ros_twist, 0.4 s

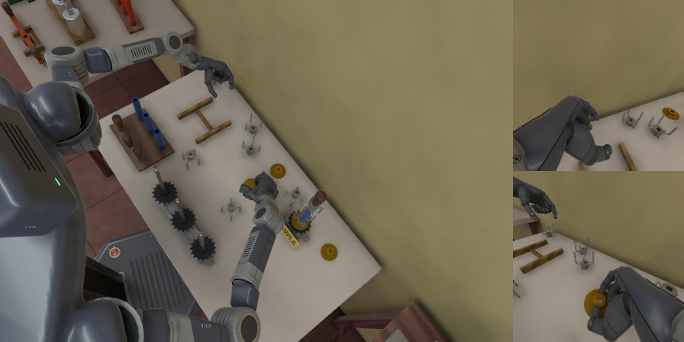R 493 128 788, -31 44 -84, 82 58 0, 11, tips 18 28 107, 18 64 108, 6 44 64, -9 41 57, -21 40 52. L 498 462 873, 15 -56 -82, -97 -26 0, 32, tips 15 -14 125, 15 -80 125, 6 -44 75, -10 -40 66, -22 -39 59. Base. Camera 255 -244 1946, 22 33 -92, 94 -33 10

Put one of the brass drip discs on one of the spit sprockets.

right_twist: {linear: {x: 0.001, y: 0.001, z: 0.194}, angular: {x: 0.01, y: 0.00, z: 0.32}}
right_gripper: {position: 0.000}
right_thumb: {thumb_x: 0.000, thumb_y: 0.000, thumb_z: 0.000}
right_index: {index_x: 0.000, index_y: 0.000, index_z: 0.000}
right_middle: {middle_x: 0.000, middle_y: 0.003, middle_z: -0.004}
right_ring: {ring_x: -0.002, ring_y: 0.002, ring_z: -0.001}
right_little: {little_x: 0.000, little_y: 0.000, little_z: 0.000}
left_twist: {linear: {x: 0.000, y: 0.000, z: 0.000}, angular: {x: 0.00, y: 0.00, z: 0.00}}
left_gripper: {position: 0.033}
left_thumb: {thumb_x: 0.000, thumb_y: 0.000, thumb_z: 0.000}
left_index: {index_x: 0.000, index_y: 0.000, index_z: 0.000}
left_middle: {middle_x: 0.000, middle_y: 0.000, middle_z: 0.000}
left_ring: {ring_x: 0.000, ring_y: 0.000, ring_z: 0.000}
left_little: {little_x: 0.000, little_y: 0.000, little_z: 0.000}
cmd_vel: {linear: {x: 0.000, y: 0.000}, angular: {z: 0.000}}
